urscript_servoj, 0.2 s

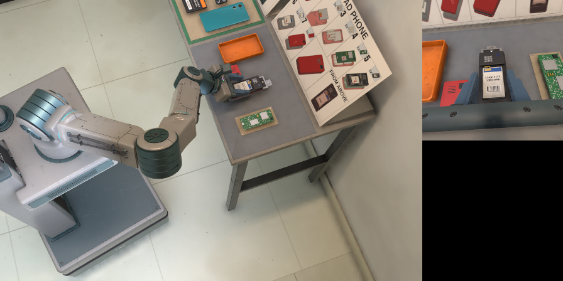R joints -118 -67 -117 125 30 -53 108, 627 -121 46, 78 -17 -61, -21 -98 0, 45. Torso joints 472. Base. Camera 158 -659 1397, 20 30 -93, 85 -52 1
servoj([-2.0526, -1.1615, -2.0362, 2.1778, 0.5290, -0.9289, 1.8934])
rq_move(151)
set_torso([0.472])
set_base([0.000, 0.000, 0.0000])

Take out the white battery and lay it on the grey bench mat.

servoj([-2.0523, -1.1620, -2.0361, 2.1797, 0.5281, -0.9307, 1.8942])
rq_move(190)
set_base([0.000, 0.000, -0.0002])
